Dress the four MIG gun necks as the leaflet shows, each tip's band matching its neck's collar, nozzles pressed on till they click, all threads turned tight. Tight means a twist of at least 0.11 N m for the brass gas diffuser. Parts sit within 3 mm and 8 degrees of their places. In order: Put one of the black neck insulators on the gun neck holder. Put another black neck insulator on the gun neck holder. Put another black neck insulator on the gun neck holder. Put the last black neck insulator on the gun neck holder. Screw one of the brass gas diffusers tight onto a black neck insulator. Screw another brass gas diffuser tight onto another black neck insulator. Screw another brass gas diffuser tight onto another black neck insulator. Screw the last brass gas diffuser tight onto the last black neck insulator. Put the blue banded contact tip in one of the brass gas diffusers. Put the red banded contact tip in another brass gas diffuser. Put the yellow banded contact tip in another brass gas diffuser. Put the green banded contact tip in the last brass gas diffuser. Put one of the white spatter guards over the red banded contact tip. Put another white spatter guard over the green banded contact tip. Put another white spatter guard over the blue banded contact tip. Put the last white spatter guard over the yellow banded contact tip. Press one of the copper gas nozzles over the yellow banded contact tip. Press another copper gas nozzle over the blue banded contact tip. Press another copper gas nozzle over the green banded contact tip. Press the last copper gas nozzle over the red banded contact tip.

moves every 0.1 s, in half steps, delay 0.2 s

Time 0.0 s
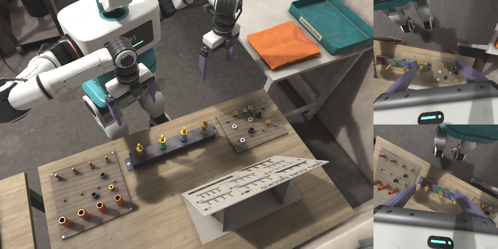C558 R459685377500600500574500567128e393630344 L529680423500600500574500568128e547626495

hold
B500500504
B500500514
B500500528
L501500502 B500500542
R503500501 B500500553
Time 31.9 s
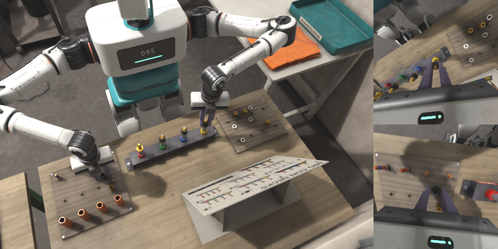C558 R425742339500600500593500537035e354660362 L522719387499600500600501505019e581644433

R502500499500500500465 L503504501502500499513
hold
hold
hold
hold
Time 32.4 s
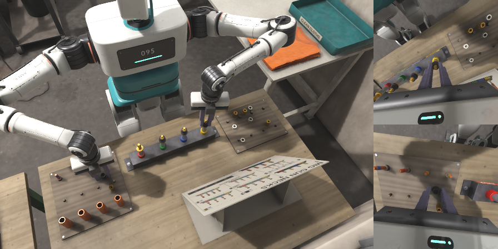C558 R425742340500600500593500537023e354660362 L522719387500600500600500505019e581643433

L500500500
hold
hold
hold
R501486502 L499482498
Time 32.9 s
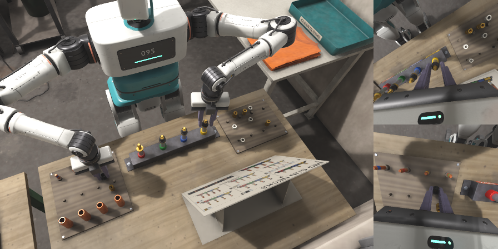C558 R425742340500600500593500537019e354660362 L522720387500600501600500505032e581644433

R501470502 L500464500
R506450504 L505444502
R511434506 L517436503500496500500e503472525
R526420514 L550462512500476500500e516486550
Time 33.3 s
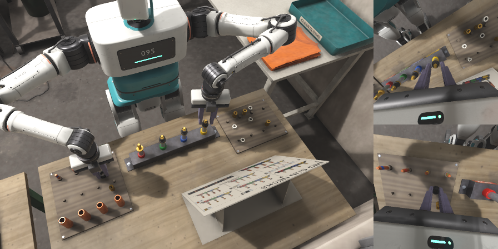C558 R425738340500600500593500537019e354659362 L522714387500600500600500505032e581642433

R539414522 L584498519500452500500
R554418532501500502500e543454478 L601522524500440500500
R566428538 L601530524500440500500
R574442541 L599534523501440497500
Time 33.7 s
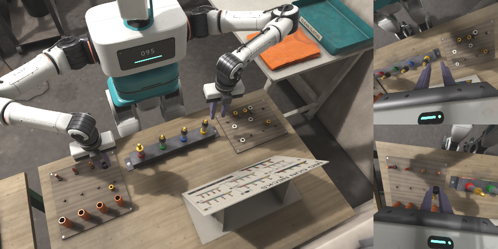C558 R432720343500600499593500537019e357653361 L535709390499600500596501529032e585640444

R578452545 L599536523501440497500
R577460544 L599534523500440500500
R572466542e570462485 L600534522500440500500
R558476535 L599534523501442497500
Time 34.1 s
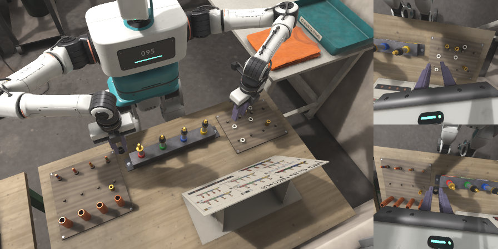C558 R448708353499600500593501537019e371644354 L557716395500600500573500568032e590649460

R543486526 L596532522501442497500
R526498514 L591532520499440498500
R511508506 L584530519499440498500
R503510501 L566526514501440497500e498506521
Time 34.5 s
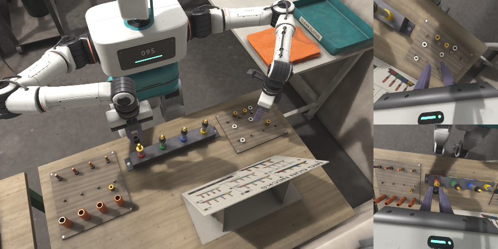C558 R460703359499600500593501537019e385637352 L578723400499600500535500594032e592655472

R500506500 L546524510502444499500e499500507
R499504498 L528518504500458500500
L512516503499472498500
L504510500499484498500
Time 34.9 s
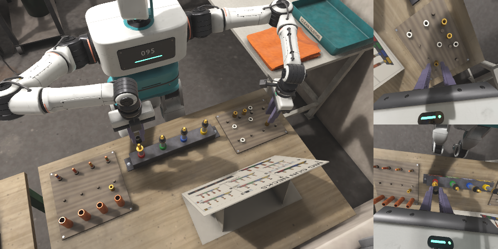C558 R461704360500600500593500537019e386638351 L591729402499600500493499600032e591658477

L500504500
L500502500500498500500
hold
hold
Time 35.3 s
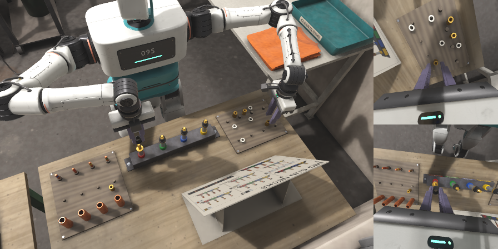C558 R461705360500600500593500537019e386638351 L592731403500600500483500598032e591658477

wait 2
R497510499
R496522500
R497528499
R500526500
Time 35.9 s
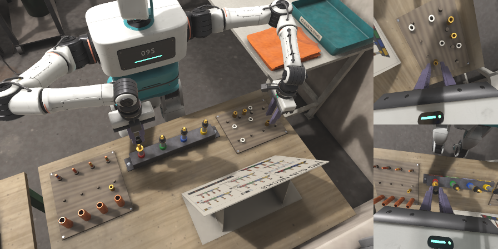C558 R460705360500600500593500537019e386638351 L592731403500600500482500598032e591658477

R500522500
R498522501
R500524500
R500526500
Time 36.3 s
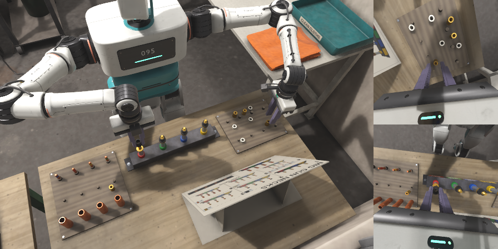C558 R460711360500600500593500537019e386641350 L592731403500600500482500598032e591658477

R500526500
R498524501
R500518500
R500514500
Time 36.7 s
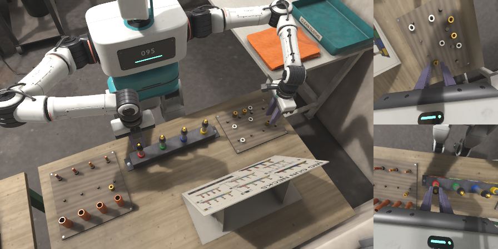C558 R460717359500600500593500537019e386644349 L592731402500600500482500598032e591658477

hold
hold
L500510500
L498522501
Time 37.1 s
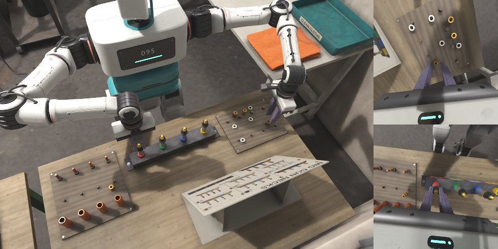C558 R460719359500600500593500537019e386645349 L592731403500600500482500598032e591658477

L498534501
L499540498
L502536499
L502528499
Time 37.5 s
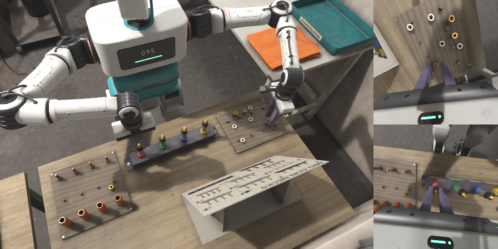C558 R460719359500600500593500537019e386645349 L592735403500600500482500598032e591659477

L500520500
L500512500
L500506500
hold
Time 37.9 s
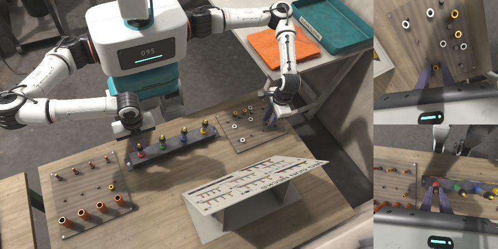C558 R460719359500600500593500537019e386645349 L592742403500600500482500598032e592660476

hold
R500504500500500500513 L499500498500500500468
hold
hold
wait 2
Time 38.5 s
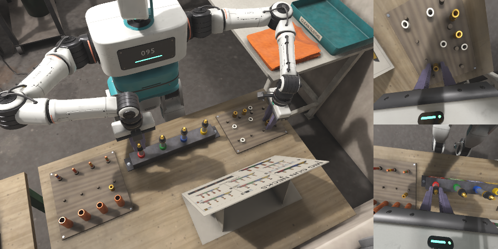C558 R460719359500600500593500537019e386645349 L592743403500600500482500598032e592660476

hold
hold
hold
R500484500 L500486500
R500466500e496478506 L500468500
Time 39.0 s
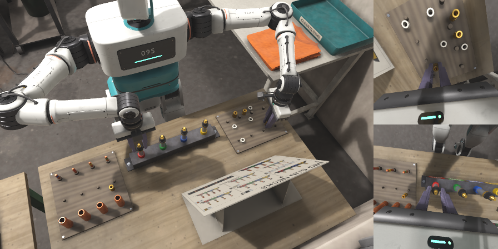C558 R460720359500600500593500537032e386645349 L592743402500600500482500598017e592660476

R497448497 L496446500
R491440489 L488430497
R473462464500498500500 L470418492
R455494441500494500500 L451412485500502500500e499470483
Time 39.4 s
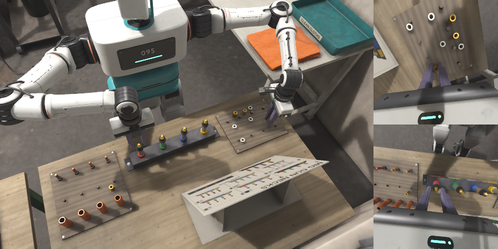C558 R459711359500600500593500537032e385642350 L591734402500600500482500598017e591659477

R448526434500494500500 L430424477e499466470
R448548434501494502500 L414442471503502501500
R450556435500492500500 L403464470503504501500
R451556437500492500500 L400474469
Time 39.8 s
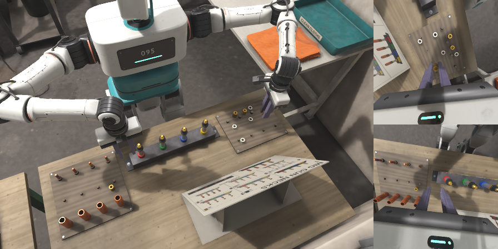C558 R450712347500600500591500541032e376644352 L579717399501600500483500599017e591654474

R453552440498494501500e469524510 L395480469499502503500
R458548447498494501500e477518508 L396482466499502503500e487464433
R469540457498494501500 L396482466e480460428
R477534469498494501500 L396480466498502501500e474460424
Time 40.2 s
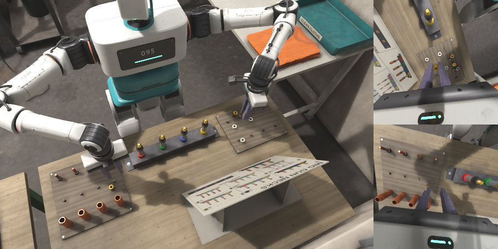C558 R439723334500600501589500546032e368651354 L557711392501600500485500599017e590648461

R487524482 L397482468498504501500e469466424
R495516494500496500500 L395482469e461466421
R499510498 L397482468501502502500e452466421
R500504500 L396480466501502502500
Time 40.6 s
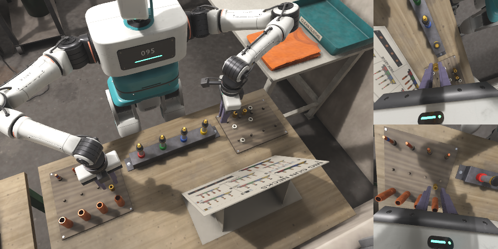C558 R435730328500600500587500549032e366654355 L534707385501600500487500599017e584639444

R500502500 L396480466499502503500
L397480468
L397482468498502501500
L397484468500504500500e423476438
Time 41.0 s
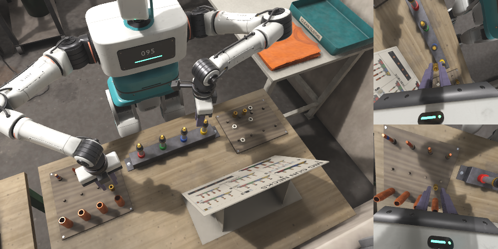C558 R435731328500600500587500550032e366655355 L512703378500600500488500599017e572632426

L403488470e422482446
L412496472499502503500e431490455
L431508479499502503500e447500465
L451516485498502501500
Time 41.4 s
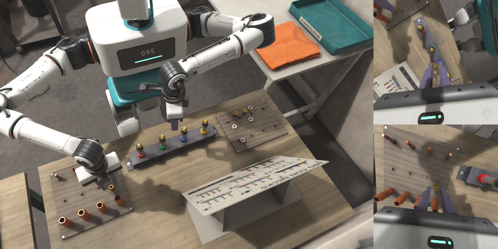C558 R435731328500600500587500550032e366655355 L490700372501600501490499600017e555627412

L474518492498502501500
L492516497
L500512500
L502506499
